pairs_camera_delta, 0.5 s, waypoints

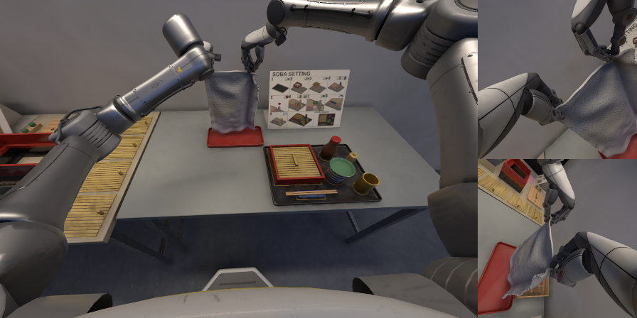R 51 -353 646, 3 42 91, -92 -35 19, 0, tips 18 44 133, 25 60 135, 6 55 133, -11 54 131. L -119 -336 646, -5 33 94, -15 93 -34, 0, tips 17 -42 135, 26 -56 136, 7 -57 136, -11 -51 131. Base. Head -3 50. Camera 1451, 0 -64 -77

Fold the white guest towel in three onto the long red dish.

R: position x=-1 y=-24 z=+18 rotation rx=+0.6 ry=+0.1 rz=+0.0 thumb thumb_x=+1 thumb_y=+14 thumb_z=-5 index index_x=-2 index_y=-11 index_z=-5 middle middle_x=+0 middle_y=+0 middle_z=+0 ring ring_x=+0 ring_y=+0 ring_z=+0 | L: position x=-2 y=-22 z=+19 rotation rx=-0.7 ry=-0.4 rz=+0.2 thumb thumb_x=+2 thumb_y=-22 thumb_z=-9 index index_x=-4 index_y=+13 index_z=-5 middle middle_x=-1 middle_y=+7 middle_z=-4 ring ring_x=+0 ring_y=-1 ring_z=+0 | base forward=+0 left=+0 turn_left=+0.0 | head pan=+0.1 tilt=+0.0
